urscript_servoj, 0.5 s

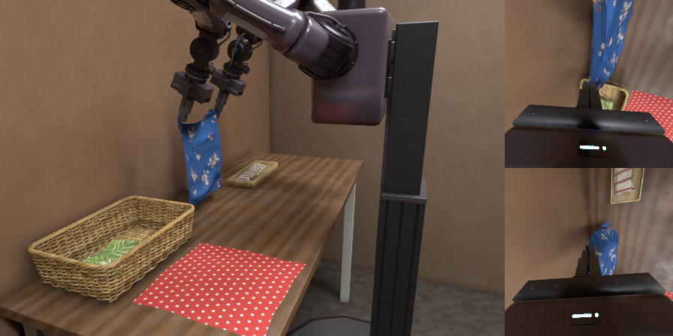R joints 139 22 -129 117 -55 7 -91, 508 -93 330, 43 0 -90, -90 0 -43, 2. L joints 124 38 -111 118 -72 -2 78, 507 133 331, 43 0 -90, -90 0 -43, 0. Torso joints 781. Base. Camera -113 1038 489, 39 -88 -29, -92 -40 -3
servoj([2.4230, 0.3895, -2.2449, 2.0366, -0.9596, 0.1161, -1.5897]) # right
rq_move(251) # right
servoj([2.1605, 0.6670, -1.9457, 2.0510, -1.2619, -0.0339, 1.3630]) # left
rq_move(255) # left
set_torso([0.781])
set_base([0.000, 0.000, 0.0000])

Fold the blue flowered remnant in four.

rq_move(248) # right
set_base([0.000, 0.000, -0.0002])
